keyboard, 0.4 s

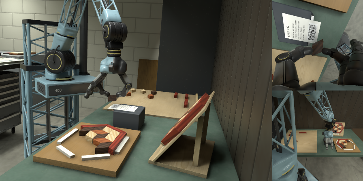R -90 251 1010, 0 100 1, -100 0 8, 26, tips 0 -27 158, 30 108 169, 0 23 160, -30 108 169. Base. Camera 361, 1 21 98, 100 -6 0

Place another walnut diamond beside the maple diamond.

> a32 f4 s107 e5 x15
